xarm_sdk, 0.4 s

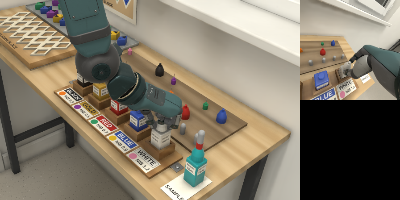R 595 -122 88, 23 26 -94, 76 -65 1, 8, tips 13 30 124, 15 64 125, 6 43 69. Camera 208 -632 606, 46 67 -58, 84 -53 6
arm.set_servo_cartesian([594.7, -121.8, 88.1, 179.4, -20.2, 49.9])
arm.set_gripper_position(72)
arm.move_thumb(12.9, 30.3, 124.2)
arm.move_index(15.5, 63.6, 125.3)
arm.move_middle(6.3, 43.4, 68.9)

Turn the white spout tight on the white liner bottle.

arm.set_servo_cartesian([593.7, -122.2, 87.9, 179.6, -36.1, 35.7])
arm.set_gripper_position(0)
arm.move_thumb(19.9, 57.9, 113.0)
arm.move_index(20.0, 36.7, 114.3)
arm.move_middle(6.3, 43.5, 64.0)
